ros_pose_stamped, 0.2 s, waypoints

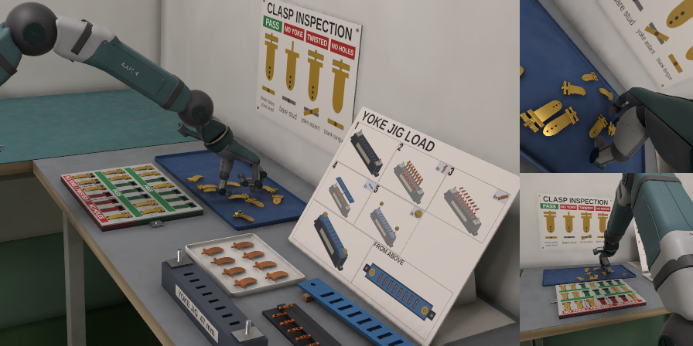R 232 -659 14, -11 -4 -99, 39 -92 0, 28, tips 16 17 109, 16 76 108, 6 44 72. Base. Camera -1359 -509 672, 93 -11 -35, -10 -99 6
pose: {position: {x: 0.2319, y: -0.6591, z: 0.0135}, orientation: {x: 0.978, y: 0.200, z: -0.059, w: 0.010}}
gripper: {position: 0.0284}
thumb: {thumb_x: 0.0157, thumb_y: 0.0166, thumb_z: 0.1086}
index: {index_x: 0.0162, index_y: 0.0763, index_z: 0.1082}
middle: {middle_x: 0.0062, middle_y: 0.0438, middle_z: 0.0725}
base: {forward: 0.0000, left: 0.0000, turn_left: 0.000}

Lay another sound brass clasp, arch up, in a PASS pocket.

pose: {position: {x: 0.2335, y: -0.6559, z: 0.0094}, orientation: {x: 0.994, y: 0.109, z: 0.009, w: -0.001}}
gripper: {position: 0.0302}
thumb: {thumb_x: 0.0160, thumb_y: 0.0159, thumb_z: 0.1065}
index: {index_x: 0.0165, index_y: 0.0785, index_z: 0.1074}
middle: {middle_x: 0.0062, middle_y: 0.0440, middle_z: 0.0739}
base: {forward: -0.0001, left: 0.0000, turn_left: 0.001}
